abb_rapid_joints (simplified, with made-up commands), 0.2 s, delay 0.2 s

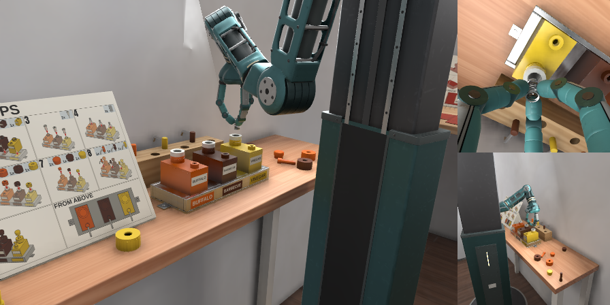R joints 92 8 115 -40 -104 -125, 0 -340 156, -1 0 -100, 96 28 -1, 10, tips 0 -15 152, 11 7 152, -11 6 152. Torso joints 813. Base. Camera 625 513 397, -55 -78 -30, -82 57 4
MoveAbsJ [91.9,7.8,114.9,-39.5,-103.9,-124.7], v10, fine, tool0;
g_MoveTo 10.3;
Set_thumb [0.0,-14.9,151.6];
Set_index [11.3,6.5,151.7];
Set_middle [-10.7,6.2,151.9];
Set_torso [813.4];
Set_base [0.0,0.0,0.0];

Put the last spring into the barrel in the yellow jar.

MoveAbsJ [92.1,7.3,113.9,-38.5,-102.7,-124.0], v20, fine, tool0;
g_MoveTo 0.0;
Set_thumb [0.0,-8.5,148.5];
Set_index [4.4,0.6,147.7];
Set_middle [-3.7,0.2,147.7];
Set_base [-0.2,0.0,0.0];
